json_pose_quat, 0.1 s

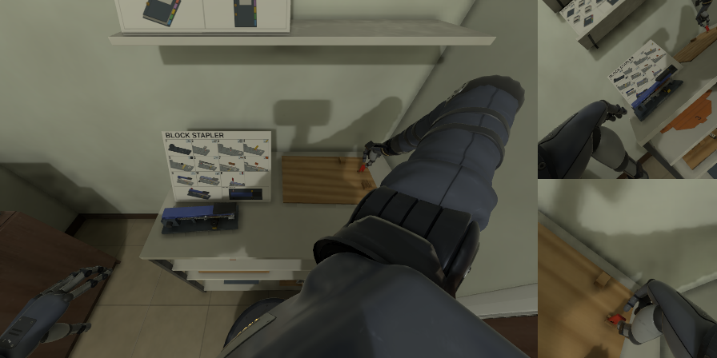R 275 -792 877, 0 1 -100, 75 -66 0, 8, tips 15 30 124, 15 63 125, 7 43 74, -10 40 66, -21 39 60. L 424 224 957, 27 -32 -91, -58 70 -42, 96, tips 15 12 123, 21 -106 124, 4 -106 125, -13 -107 122, -28 -104 102. Base. Head -41 49. Camera 109 -51 1467, 49 -42 -76, -65 -76 0
{"right": {"position": [0.275, -0.792, 0.877], "rotation": [0.002, -0.911, -0.412, -0.003], "gripper": 0.008, "thumb": [0.015, 0.030, 0.124], "index": [0.015, 0.063, 0.125], "middle": [0.007, 0.043, 0.074], "ring": [-0.010, 0.040, 0.066], "little": [-0.021, 0.039, 0.060]}, "left": {"position": [0.424, 0.224, 0.957], "rotation": [0.076, -0.333, 0.918, -0.204], "gripper": 0.096, "thumb": [0.015, 0.012, 0.123], "index": [0.021, -0.106, 0.124], "middle": [0.004, -0.106, 0.125], "ring": [-0.013, -0.107, 0.122], "little": [-0.028, -0.104, 0.102]}, "base": [0.000, 0.000, 0.000], "head": [-0.707, 0.862]}

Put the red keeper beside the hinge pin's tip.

{"right": {"position": [0.275, -0.792, 0.870], "gripper": 0.002, "thumb": [0.015, 0.031, 0.124], "index": [0.015, 0.061, 0.125], "middle": [0.006, 0.043, 0.074], "ring": [-0.010, 0.041, 0.066], "little": [-0.021, 0.040, 0.060]}, "left": {"position": [0.424, 0.225, 0.957]}}
